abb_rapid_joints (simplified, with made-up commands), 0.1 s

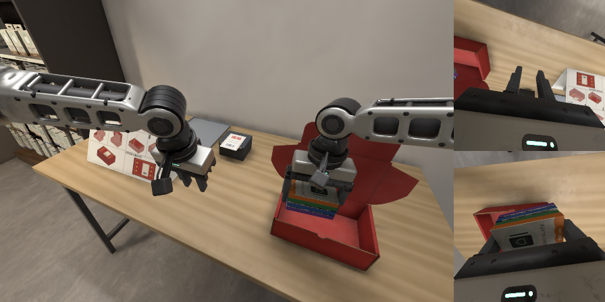R joints 103 24 -112 91 105 -75 64, 460 -86 183, -4 0 -100, 3 100 0, 99. L joints 108 51 -108 124 83 -74 65, 413 176 219, 26 -3 -97, 13 99 0, 30. Torso joints 436. Base. Camera 124 22 544, 78 21 -59, 26 -97 0
T_ROB_R: MoveAbsJ [103.4,23.5,-111.9,90.6,104.7,-74.9,64.1], v10, fine, tool0;
T_ROB_R: g_MoveTo 99.4;
T_ROB_L: MoveAbsJ [107.6,51.4,-107.9,123.5,83.2,-74.3,65.2], v10, fine, tool0;
T_ROB_L: g_MoveTo 30.4;
Set_torso [435.9];
Set_base [0.0,0.0,0.0];

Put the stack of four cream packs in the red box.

T_ROB_R: MoveAbsJ [103.5,23.5,-111.8,90.7,104.7,-74.9,64.2], v80, fine, tool0;
T_ROB_R: g_MoveTo 95.3;
T_ROB_L: MoveAbsJ [107.6,51.5,-107.9,123.6,83.1,-74.2,65.3], v80, fine, tool0;
Set_base [7.7,-0.2,-1.3];
